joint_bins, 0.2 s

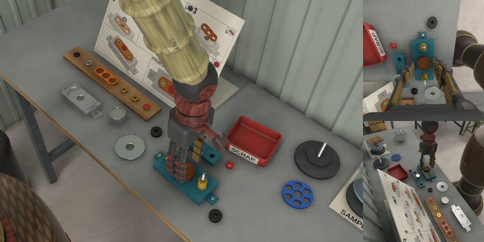R joints -2 13 42 100 1 24 -104, 504 23 64, 1 1 -100, -97 -26 -1, 58. Torso joints 260. Camera 176 -401 867, 37 52 -77, 84 -54 4

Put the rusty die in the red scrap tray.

128 132 131 126 128 123 128 67 128
